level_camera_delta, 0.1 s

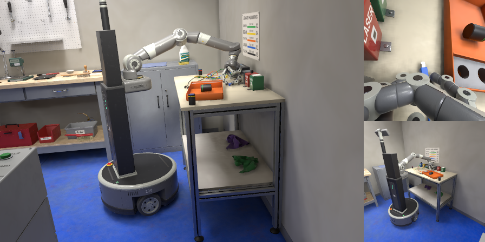R 298 394 2044, -22 75 -63, -97 -25 5, 16, tips 0 -17 167, 30 -53 61, 0 23 178, -30 -54 60. Base. Camera 1274, -2 30 95, 100 8 0

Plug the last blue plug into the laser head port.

R500502500500500500499t500500500i500501500m500500501r500501499 B500500500
